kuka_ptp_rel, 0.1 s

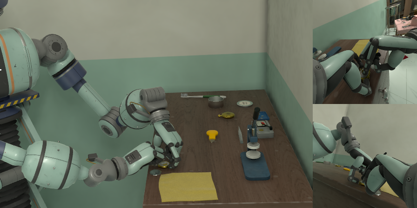R joints 75 -3 -110 54 -134 -31 -120, 565 267 25, -9 82 -57, 41 55 72, 0, tips 21 45 80, 17 48 125, 6 44 75, -10 40 66. L joints 24 24 -1 107 34 -89 17, 574 277 -1, -1 -24 -97, -100 -1 1, 27, tips 16 -19 107, 16 -76 108, 6 -45 63, -11 -43 56. Torso joints 302. Camera 1538 -554 680, -71 61 -35, 66 75 -6

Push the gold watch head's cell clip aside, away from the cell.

R: PTP_REL {A1 -0.30, A2 -0.23, A3 0.39, A4 -0.38, A5 -0.75, A6 0.09, A7 0.38}
L: PTP_REL {A1 0.06, A2 0.02, A3 0.02, A4 0.02, A5 0.04, A6 -0.08, A7 0.02}
L: GRIP(11.9)
